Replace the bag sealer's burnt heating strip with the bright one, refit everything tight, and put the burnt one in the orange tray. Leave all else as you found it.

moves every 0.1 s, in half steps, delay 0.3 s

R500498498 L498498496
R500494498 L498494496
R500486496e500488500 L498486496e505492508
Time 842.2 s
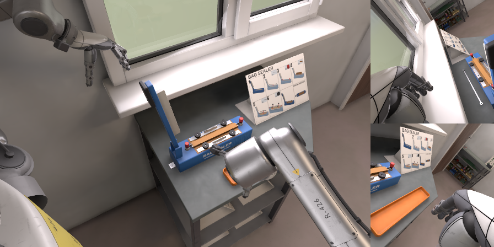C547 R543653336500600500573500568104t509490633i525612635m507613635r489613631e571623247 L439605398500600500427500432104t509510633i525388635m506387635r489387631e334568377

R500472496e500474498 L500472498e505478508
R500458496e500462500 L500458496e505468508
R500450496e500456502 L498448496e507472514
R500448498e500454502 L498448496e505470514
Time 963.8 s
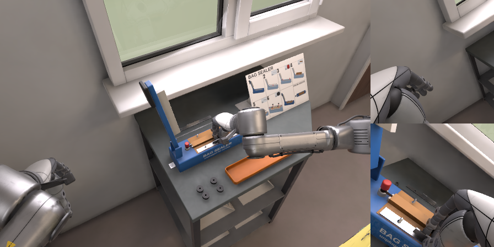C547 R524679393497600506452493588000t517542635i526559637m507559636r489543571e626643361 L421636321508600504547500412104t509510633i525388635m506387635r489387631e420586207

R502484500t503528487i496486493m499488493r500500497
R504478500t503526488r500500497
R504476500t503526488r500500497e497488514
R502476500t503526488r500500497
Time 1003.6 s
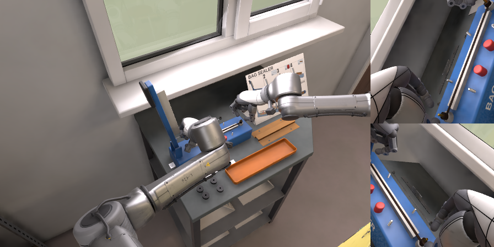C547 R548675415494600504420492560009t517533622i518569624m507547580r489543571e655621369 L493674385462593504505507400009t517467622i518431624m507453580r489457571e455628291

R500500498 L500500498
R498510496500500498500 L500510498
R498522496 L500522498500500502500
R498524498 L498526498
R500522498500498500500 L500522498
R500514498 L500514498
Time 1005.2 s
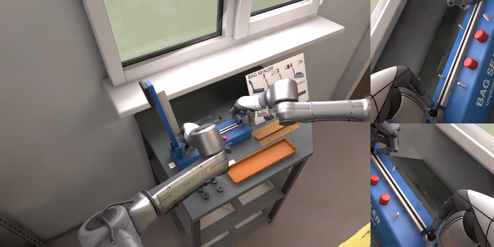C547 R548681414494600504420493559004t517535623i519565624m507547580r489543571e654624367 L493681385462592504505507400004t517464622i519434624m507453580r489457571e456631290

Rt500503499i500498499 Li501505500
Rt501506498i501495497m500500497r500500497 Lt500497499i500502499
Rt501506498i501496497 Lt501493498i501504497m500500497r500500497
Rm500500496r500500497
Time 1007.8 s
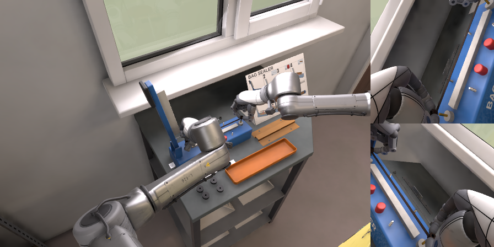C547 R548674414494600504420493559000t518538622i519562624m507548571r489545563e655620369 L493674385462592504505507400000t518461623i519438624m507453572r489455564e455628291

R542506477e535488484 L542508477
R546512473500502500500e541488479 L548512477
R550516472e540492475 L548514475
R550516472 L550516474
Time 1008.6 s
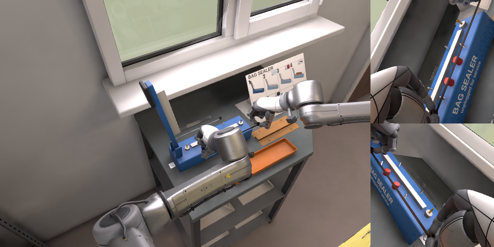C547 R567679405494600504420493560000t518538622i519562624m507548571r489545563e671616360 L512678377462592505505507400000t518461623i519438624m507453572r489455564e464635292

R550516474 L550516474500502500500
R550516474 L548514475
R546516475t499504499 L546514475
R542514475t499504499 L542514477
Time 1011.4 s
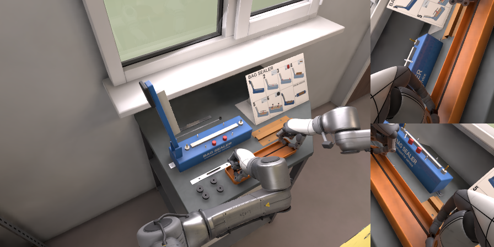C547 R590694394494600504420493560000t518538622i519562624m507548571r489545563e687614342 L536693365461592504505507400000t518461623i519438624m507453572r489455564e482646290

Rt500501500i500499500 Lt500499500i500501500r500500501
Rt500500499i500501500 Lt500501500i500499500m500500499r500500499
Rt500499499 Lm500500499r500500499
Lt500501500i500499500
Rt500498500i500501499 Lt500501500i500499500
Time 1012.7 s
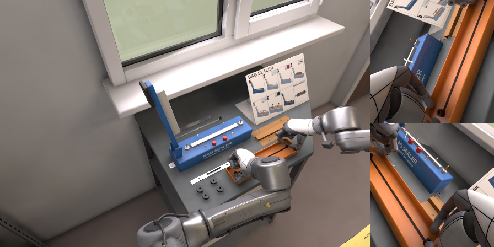C547 R590694394494600504420493560009t517532621i518567624m507548571r489545563e687614342 L536693365461592504505507400010t517468622i518431624m507453578r489457569e482646290

R475470516t500502500m500499506r500499505 L490450503500492500500e497486516
R456474529i500501500m500500506r500499506 L477442514500490500500e493482521
R439478540m500500505r500499505 L460442527500490500500e485478521
R425480549r500499503 L441452542500488500500e479474519
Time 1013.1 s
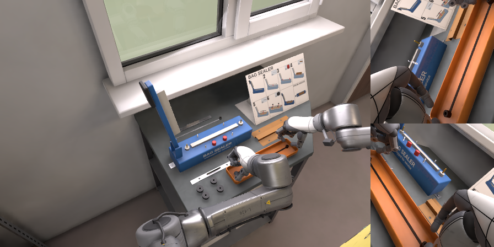C547 R589689395494600504420493560010t517531622i518568624m507548573r489545564e687611345 L535687366462592504507507400009t517467622i518431624m507453579r489457571e481644292

R422480554m500500502r500500502 L425464551502486500500e475472518
R420480554502502500500m500500502 L418480556502486500500e473472516
R420480554r500500501 L414490558500486500500e475474514
R422480554 L414496560500486500500e479474516
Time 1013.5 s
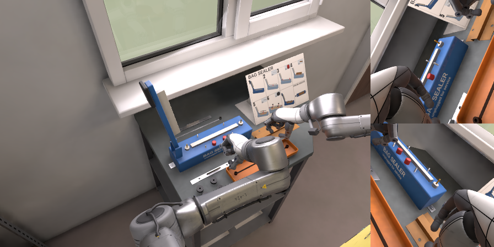C547 R574685406494600503420493560009t517532622i518569624m507547579r489543570e676615356 L523676374462592500516507402009t517467622i518431624m507453579r489457571e476639296

R422478556 L412498560502486500500e481474515
R420480556 L412498558502486500500e485474517
R420482554 L414498558502486500500e491472521
R420486554 L414504558502486502500e498472522
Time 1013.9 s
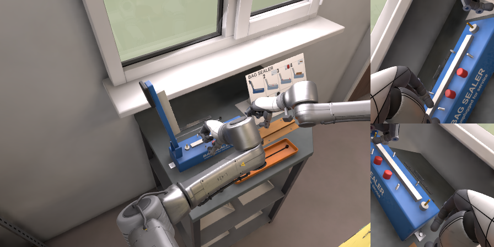C547 R559682417494600504421493560009t517532622i518569624m507547580r489543571e660619367 L508675385462592496525506403009t517467622i518431624m507453579r489457571e471634299

R424494553502502500500 L416510558502486502500e504474524
R433510547 L422524554502486500500e512482523
R444524536 L433534545502488500500e522488523
R462534525 L452544531502490500500e527496518
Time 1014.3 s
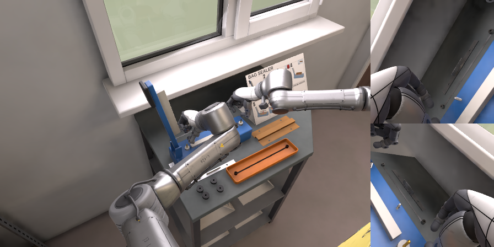C547 R540680430495600504421493561009t517532622i518569624m507547580r489543571e642620375 L487677400463592491537506407009t517467622i518431624m507453579r489457571e470628303

R477538514 L469546518504492500500e529502514
R488536505 L486540507502494502500
R496526500 L494532502502496502500
R498518498 L500522500502498500500
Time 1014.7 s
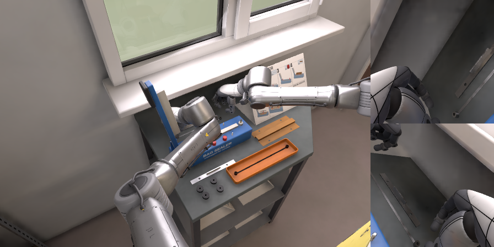C547 R531687437495600504421494561009t517533622i518569624m507547580r489543571e630623377 L476685407464593489544506411009t517467622i518431624m507453579r489457571e475627307

R500510498 L500514498502498500500
R500504498
L500500496
hold
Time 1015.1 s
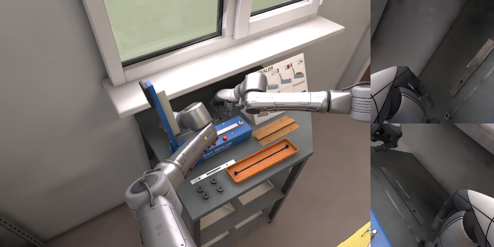C547 R530691437495600504421493561009t517533622i518569624m507547580r489543571e628625376 L475690408464593488546507412009t517467622i518431624m507453579r489457571e478628308

hold
R500512496500502500500 L500512496
R500526496 L500524496
R500530496 L500528496
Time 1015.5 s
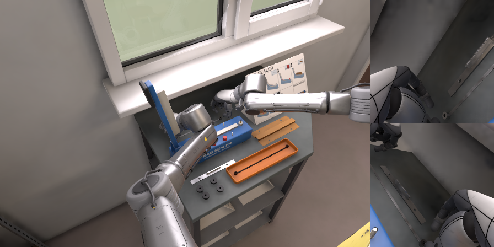C547 R530691437495600504421493561009t517533622i518569624m507547580r489543571e628626376 L475691408464592489547507412009t517467622i518431624m507453579r489457571e479628308

R500522498 L500522496
R500516496 L500516496500500500500
R500508496 L500508496
R500502498
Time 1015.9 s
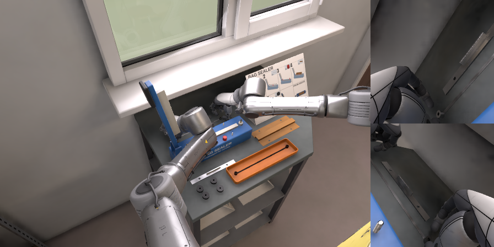C547 R530697437495600504422493562009t517533622i518569624m507547580r489543571e626629374 L475697408464592488547507412009t517467622i518431624m507453579r489457571e481630307

L500502498
Lt500501501
Rt500500501 L500502498
Ri500498500
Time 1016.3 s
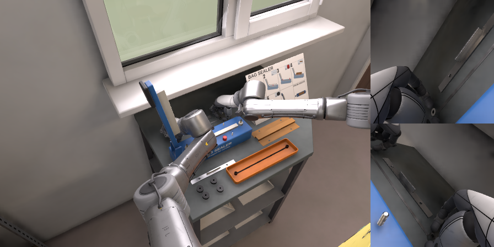C547 R531698437495600504422493562009t517533621i518569624m507547580r489543571e626629374 L475697408464592488547507412008t517466622i518431624m507453579r489457571e482630308

Rt500503501i500495500 Lt500501501
hold
Rt501504501i501495500
Rt501504500i501495500
Rt501504500i501495500
Rt500501500i500499500
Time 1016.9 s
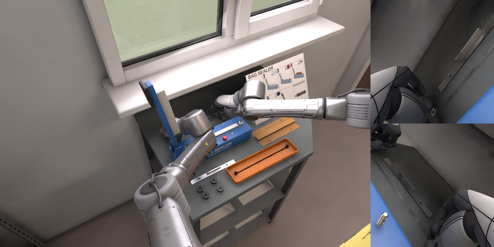C547 R530698437495600504422493562004t517536622i519565624m507547580r489543571e626629374 L475697408464592488547507412008t517467622i518431624m507453579r489457571e482630308

Rt500503499i500497498m500500498r500500498 Lt500501502
Rm500500496r500500497
Rt500503499i500496498r500500497
Rm500500497r500500497 Lt500502501
R498494496m500500497r500500497
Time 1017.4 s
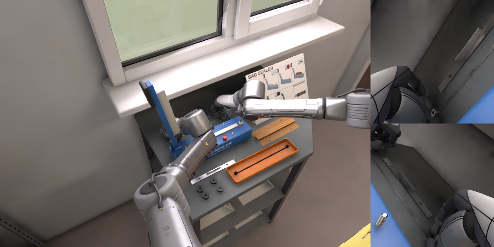C547 R530698437494600504422493562000t518538622i519562623m507547579r489543570e626629374 L475697408464592488547507412009t517467622i518431624m507453579r489457571e482630308

R498488496502500498500
R498480498504500494500m500500497r500501498
R498472498505500490500
R496462496507500485500
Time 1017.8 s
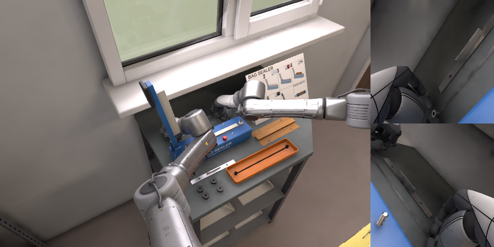C547 R530697437495600505422493562000t518538622i519562623m507547574r489543566e626629374 L475697408464592488547507412009t517467622i518431624m507453579r489457571e482630308

R493458492509500483500
R491458493509500483500
R490460495507500483500
R492468495505500486500
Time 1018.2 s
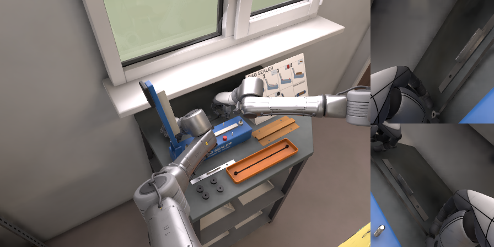C547 R530691436504599510421497562000t518538622i519562623m507547572r489544565e625626376 L475697408464592488547507412009t517467622i518431624m507453579r489457571e482630308

R494478496505500490500
R498488496
hold
hold
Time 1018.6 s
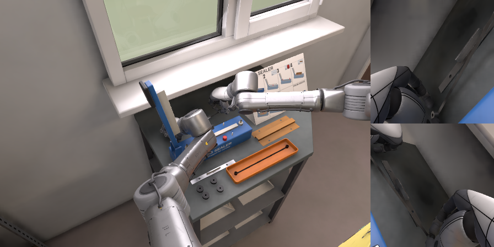C547 R529685436513598514421502562000t518538622i519562623m507547572r489544565e622623378 L475697408464592488547507412009t517467622i518431624m507453579r489457571e482630308

hold
Lt500497501i500504500
Lt501495500i501505500
Li501505500
Lt501495500i501505500
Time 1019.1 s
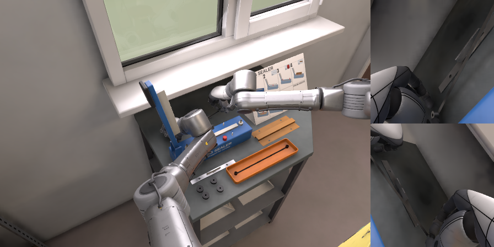C547 R529684436514598515421502562000t518538622i519562623m507547572r489544565e622623378 L475697408464592488547507412008t517467622i518432624m507453579r489457571e482630308

Lt500496500i500505500
Lt500501500i500501500
Lt500498499i500503498m500500499r500500499
Lt500497499i501503498m500500497r500500497
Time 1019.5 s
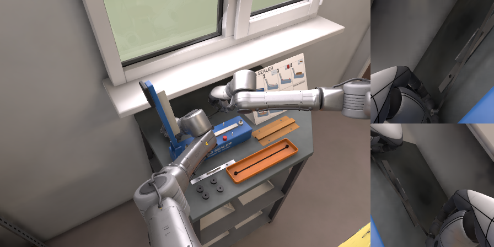C547 R529684436514598515421502562000t518538622i519562623m507547572r489544565e622623378 L475697408464592489547507412001t518463622i519437624m507453579r489457571e482630308

Lm500500496
Lt500497500r500500497
L500498496m500500497r500500497
R500498498498500502500 L500494496498500502500
R500498498496500506500 L498486496496500504500i500503499m500499497r500499498
R500496498497500508500 L498476496497500508500t500498499m500499499r500499498
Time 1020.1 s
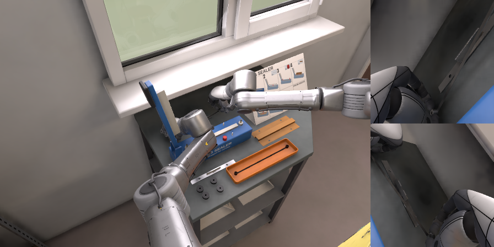C547 R529684436514598515421502562000t518538622i519562623m507547572r489544565e622623378 L475697408464592488547507412000t518462622i519437623m507453575r489457567e482630308

R502496498495500510500 L498468494495500512500t500498499i500502499r500499499
R502498498493500515500e512498499 L498462494493500515500t500498499
R502500498491500517500 L498458496491500517500
R502498498491500517500 L498458498491500517500
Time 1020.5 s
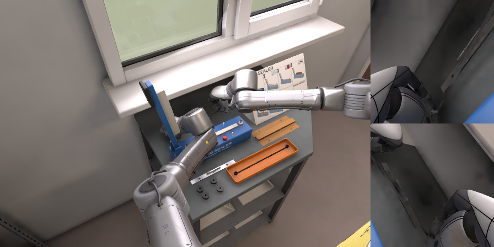C547 R529684436509599512421500562000t518538622i519562623m507547572r489544565e624623378 L475694407458590486546507412001t518462622i519437623m507452573r489455565e482629309

R502496498493500515500 L498466498491500515500
R502496498495500510500 L498474496493500511500
R500498498496500506500 L500482496496500506500
hold
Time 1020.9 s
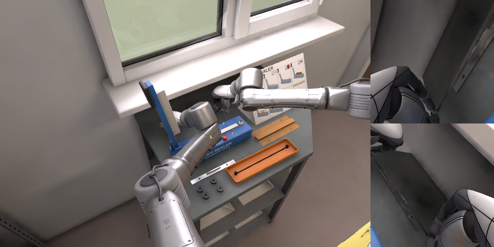C547 R529684436497600505421495562000t518538622i519562623m507547572r489544565e628623377 L474686407449584480545507411001t518462622i519437623m507452573r489455565e483625311

R500498498500500502500
hold
hold
R502490494 L502490494e498492504
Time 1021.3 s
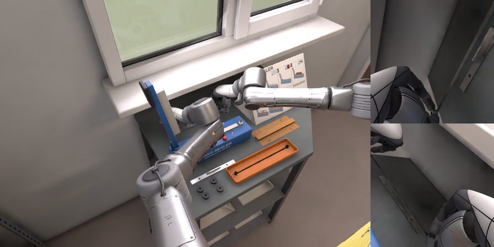C547 R528684436495600504422493562000t518538622i519562623m507547572r489544565e629623377 L474684407446582479545507411001t518462622i519437623m507452573r489455565e484625312

R505484490t499504499i500497499 L505484490e492492503
R513478483 L511478481
R520478475 L520478473
R528478466 L528478464
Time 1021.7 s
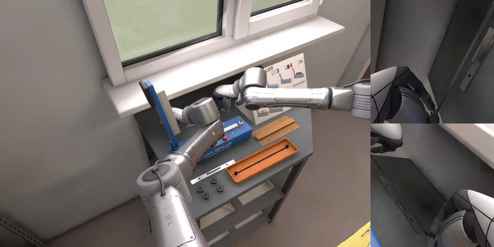C547 R529683435494600504422493562000t518538622i519562623m507547572r489544565e630623377 L474682406446582479545507411001t518462622i519437623m507452573r489455565e482624312

R533480458 L531480460500498502500
R535480457t499503499 L535480457
R535482457 L535482455
R533482460 L533482458
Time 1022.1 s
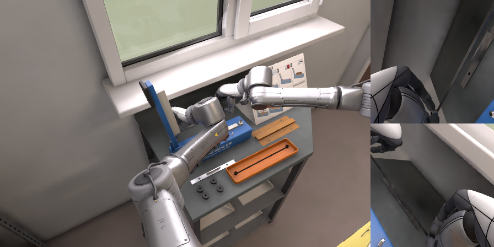C547 R534679430494600504422493562000t518538622i519562624m507547572r489544565e638622375 L479678401446582479545507411001t518462622i519437623m507452573r489455565e478626309

R530484464 L529484462t500497499i501503499e496506494
R526488468 L526486468t500497499
R522488472t499503499 L522488472t499497499m500500499r500500499
R518492477t499503499 L518492477t500498500i500502500
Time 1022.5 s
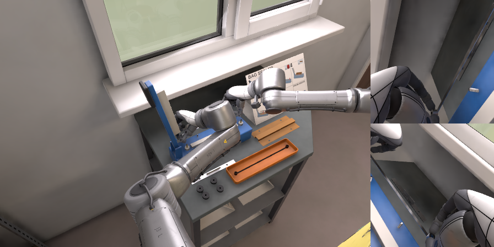C547 R542675421494600504422493562000t518538622i519562624m507547572r489544565e647621372 L487674392446582479545508411001t518462622i519437623m507452573r489455565e476629306

R517494479t499503499 L515494479t500498500m500501500
R513498481t499503499 L513498481t500498499r500500501
R509500485t499503499 L511502485t500498499
R507504489t499503499 L507504489
